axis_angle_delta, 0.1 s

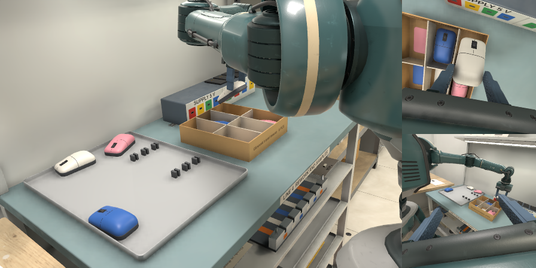R 328 -240 323, 4 100 -7, 93 -1 38, 110. L 634 234 148, 10 9 -99, 78 -63 2, 56. Base. Camera -413 337 455, 91 2 -41, -1 -100 -7

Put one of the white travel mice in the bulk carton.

right position: 0.0 0.0 0.0
left position: -0.1 0.2 -0.5; rotation: 0.67 -0.59 0.45 1.1; gripper: 5.2
base: 0.0 0.0 0.0
